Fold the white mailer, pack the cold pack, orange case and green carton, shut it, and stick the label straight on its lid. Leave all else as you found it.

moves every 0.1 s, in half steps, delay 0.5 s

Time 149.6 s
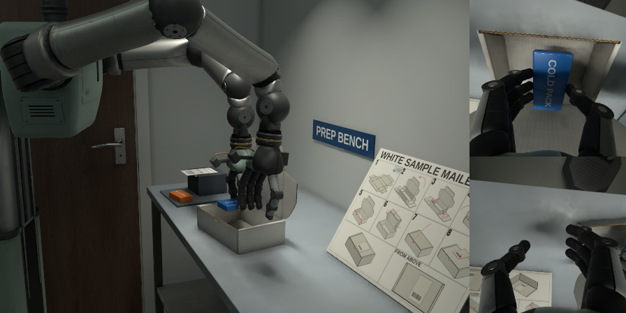C512 R514591524488599493450500586059t500461645i523538647m500538647r477538646e470483488 L503607580500600500450500586051t500538645i523469646m500469647r477469646e473506639

L496508501t500490498i500505499m500505499r500505499
L498504501t500498500i500501500m500501500r500501500
Lt500501500i500499500m500499500r500499500
hold
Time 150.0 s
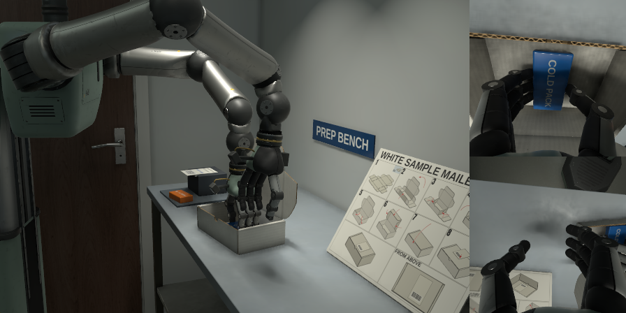C512 R514591524488599493450500586059t500461645i523538647m500538647r477538646e470483488 L503621579500600500449499586051t500538645i523469646m500469647r477469646e473513637

Lt500501500i500499500m500499500r500499500
Li500499500m500499500r500499500
Lt500504500i500496500m500496500r500496500
Lt500505500i500493500m500492500r500493500
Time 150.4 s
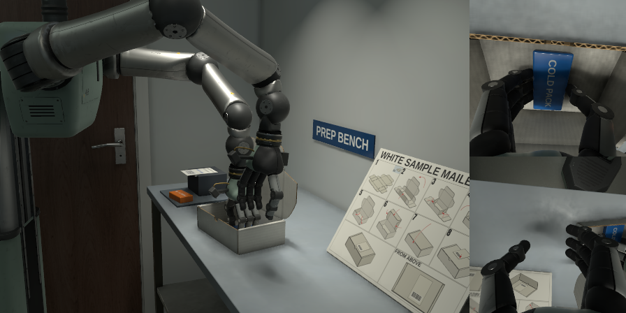C512 R514591524488599493450500586059t500461645i523538647m500538647r477538646e470483488 L503622579500600500449500586053t500539645i523469646m500469647r477469646e473514636

Lt500504500i500493500m500493500r500493500
Lt500501500
L496482501t500499500
L496442501t500498500
L497408505e503442516
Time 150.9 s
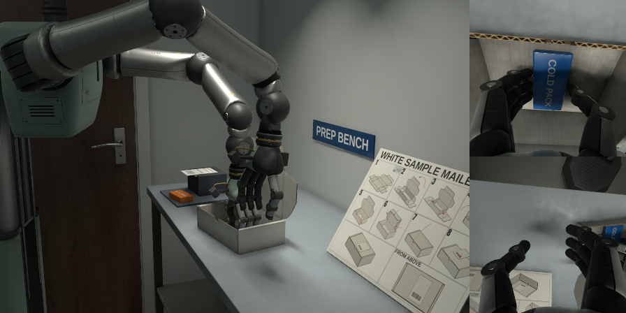C512 R514591524488599493450500586059t500461645i523538647m500538647r477538646e470483488 L503622579500600500449500586061t500543645i523465647m500465647r477465646e473514637

L493398512t500498500e498436523
L482412530t500502500i500496500m500496500r500496500e495444539
L468450561t500506500i500493500m500493500r500493500
L458480585t500509500i500490500m500490500r500490500
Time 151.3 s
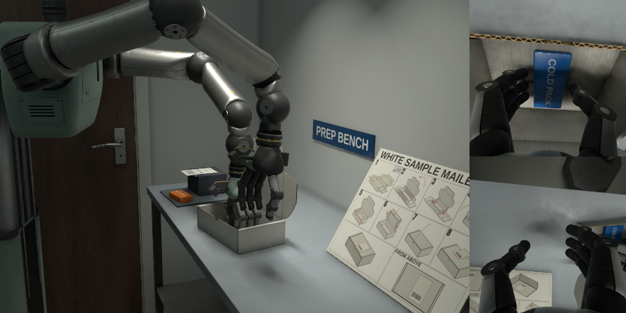C512 R514591524488599493450500586059t500461645i523538647m500538647r477538646e470483488 L503617579500600500449500586066t500544645i523460646m500460647r477460646e473511638

L453496597t500511500i500489500m500489500r500489500
L451498598500498500500t500512500i500488500m500488500r500488500
L450500594t500511500i500490500m500490500r500490500e466494591
L450500594e461490586
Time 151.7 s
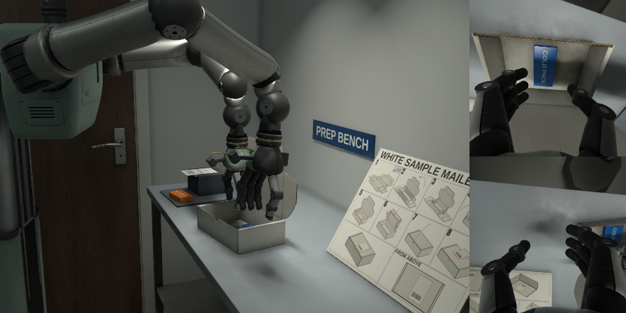C512 R514591524488599493450500586059t500461645i523538647m500538647r477538646e470483488 L499600586500600500449500586069t500544645i523457647m500457647r477457646e472499648

L452498591
L452498591501498502500
L450500592
L448500592
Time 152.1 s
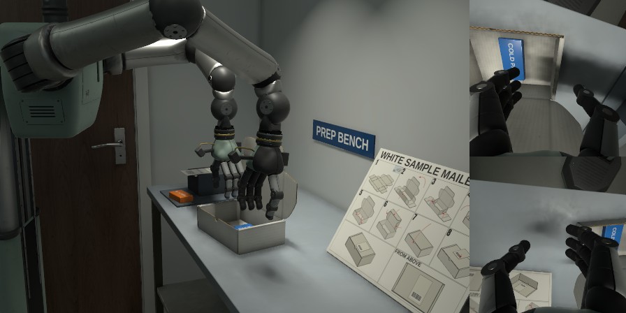C512 R514591524488599493450500586059t500461645i523538647m500538647r477538646e470483488 L489599606500600500448500586095t500556645i523444647m500444647r477444647e466498669

L444498587500498500500e431500577
L439500583e425502572
L434508580502498499500e423510564
L435516575502496499500e419518559
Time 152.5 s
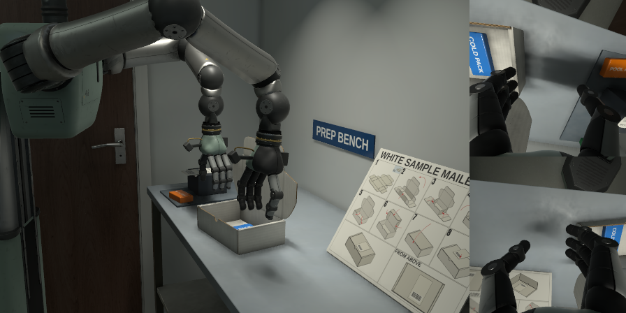C512 R514591524488599493450500586059t500461645i523538647m500538647r477538646e470483488 L479599626500600500448500585101t500560645i523441647m500441647r477441647e454498688

L436526575e417524551
L442542567501498502500
L454562551
L470562534502498499500
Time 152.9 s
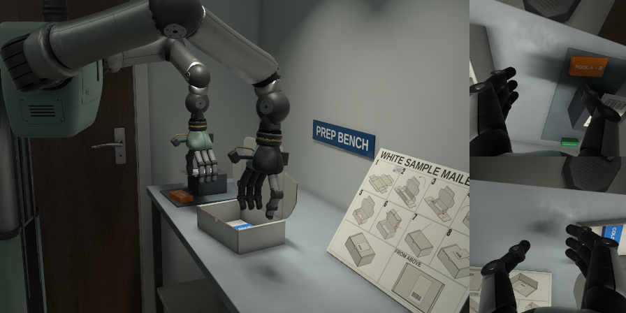C512 R514591524488599493450500586059t500461645i523538647m500538647r477538646e470483488 L466600645500600500447500585102t500560645i523441647m500441647r477441647e437499705

L484536515
hold
L499498496500500500500
hold
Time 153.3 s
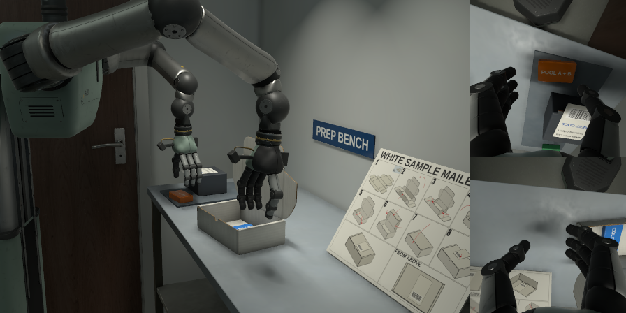C512 R514591525488599493450500586059t500461645i523538647m500538647r477538646e470483488 L454609659500600499445500584102t500560645i523441647m500441647r477441647e421505715

L499500496500498500500
L497508490500490500500
L496516487500488500500
L495520491e510518497
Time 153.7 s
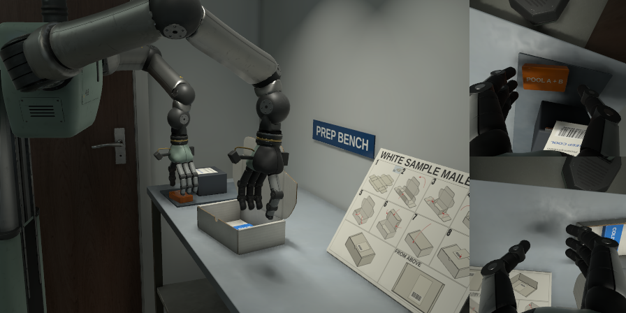C512 R514591524488599493450500586059t500461645i523538647m500538647r477538646e470483488 L453614661500600500445500583102t500560645i523441647m500441647r477441647e419507716

L497520497500498500500e502522499
L498518499e505516496
L498516499e508506498
Le506502498
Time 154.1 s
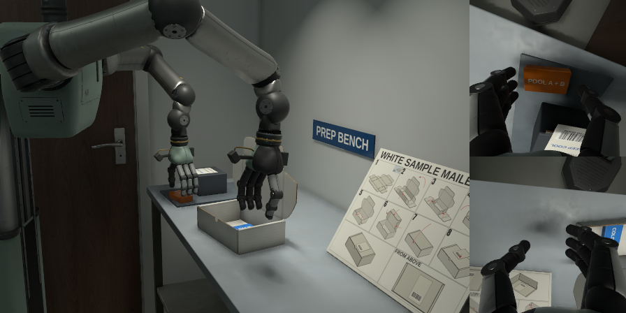C512 R514591525488599493450500586059t500461645i523538647m500538647r477538646e470483488 L452616659500600500440500580102t500560645i523441647m500441647r477441647e421508715

L499500498
hold
Lt500497500i500502500m500502500r500503500
Lt500494500i500505500m500504500r500505500
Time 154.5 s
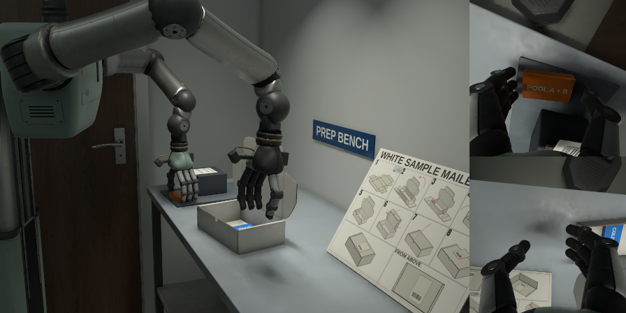C512 R514591525488599493450500586059t500461645i523538647m500538647r477538646e470483488 L452621659499600500439500580102t500560645i523441647m500441647r477441647e421512715

Lt500495500r500505500
Li500505500m500504500r500505500
Li500505500m500504500r500505500
Lt500498500i500505500m500504500r500505500
Li500505500m500504500r500505500
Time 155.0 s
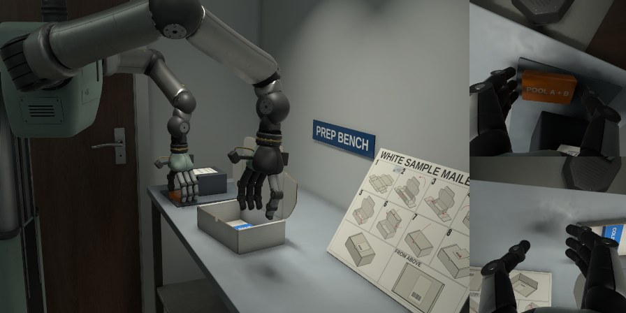C512 R514591524488599493450500586059t500461645i523538647m500538647r477538646e470483488 L452621659499600500440500580098t500558645i523443647m500443647r477443647e422512714

Lt500497500i500505500m500504500r500505500
Lt500496500i500505500m500504500r500505500
Lt500496500i500505500m500504500r500505500
Lt500501500i500505500m500504500r500500501
